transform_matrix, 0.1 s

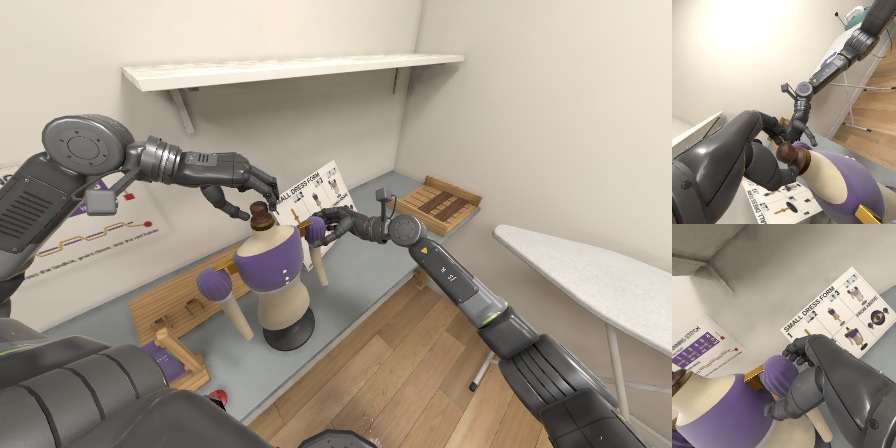R 432 264 321, -56 76 -34, 81 59 -2, 78, tips 15 0 124, 21 94 125, 4 93 125, -12 94 122, -28 95 107. L 317 318 445, 37 -18 -91, -56 74 -37, 41, tips 14 -19 124, 23 -75 125, 6 -75 125, -10 -41 62, -22 -40 56. Base. Camera 69 40 690, 70 33 -63, 42 -91 0
right matrix: -0.181 0.810 -0.557 0.432 0.289 0.586 0.757 0.264 0.940 -0.024 -0.340 0.321; gripper: 0.078; thumb: 0.015 0.000 0.124; index: 0.021 0.094 0.125; middle: 0.004 0.093 0.125; ring: -0.012 0.094 0.122; little: -0.028 0.095 0.107
left matrix: -0.745 -0.557 0.366 0.317 -0.644 0.744 -0.179 0.318 -0.173 -0.369 -0.913 0.445; gripper: 0.041; thumb: 0.014 -0.019 0.124; index: 0.023 -0.075 0.125; middle: 0.006 -0.075 0.125; ring: -0.010 -0.041 0.062; little: -0.022 -0.040 0.056
base: 0.000 0.000 0.000

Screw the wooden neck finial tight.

right middle: 0.004 0.094 0.125
left matrix: -0.722 -0.590 0.362 0.317 -0.674 0.719 -0.170 0.318 -0.159 -0.367 -0.917 0.448; thumb: 0.015 -0.019 0.124; ring: -0.010 -0.040 0.065; little: -0.022 -0.040 0.057
